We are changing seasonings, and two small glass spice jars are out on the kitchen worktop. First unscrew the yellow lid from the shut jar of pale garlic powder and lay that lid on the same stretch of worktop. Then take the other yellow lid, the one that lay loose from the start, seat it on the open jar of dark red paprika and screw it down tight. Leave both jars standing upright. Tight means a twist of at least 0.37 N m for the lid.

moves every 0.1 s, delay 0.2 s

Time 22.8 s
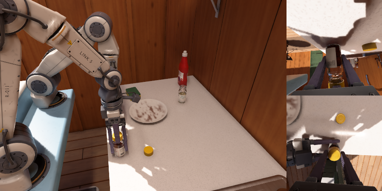C533 R471629373500600499516499401038e432511343 L471644368518550415598500520042e458539422

R500502499500500499500
R500502499500502499500
R500502499500511499500
R500502500500524500500
R500502500500541499500
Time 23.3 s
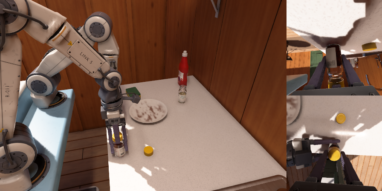C533 R471629373500600500516500401038e432511343 L471644368518550415598499520042e458539422

R500501500500554499500
R500501500500562499500
R501501500500565500500
R501501500500566500500
R501501500500567500500
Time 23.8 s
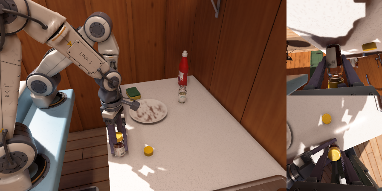C533 R470630373500600500459500409038e432511343 L471644368518550415598499520042e458539422

R500501500500567499500
R500501500500566499500
R500501500500566499500
R501501500500566500500
R501500500500566500500
